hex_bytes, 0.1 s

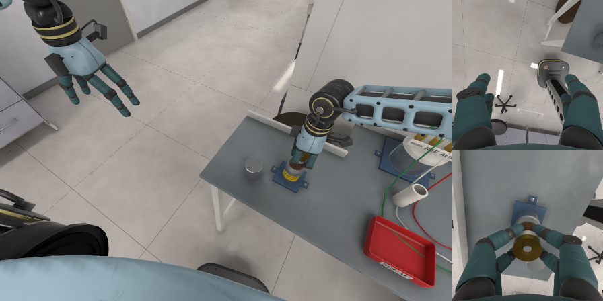R 219 496 319, 0 100 -1, -32 0 -95, 12, tips 20 -13 128, 19 15 129, -19 15 130, -19 -16 130. L -276 301 351, 0 100 0, 96 0 -29, 112, tips 19 66 131, 19 -66 131, -19 -66 131, -19 66 131. Base. Camera 616, 0 82 57, 100 0 0

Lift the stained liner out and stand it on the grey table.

80880374A8067F980BFFF8008008008008008008008008008008008007FB8027FE800800800000800800800800800800800800800800800800800800800
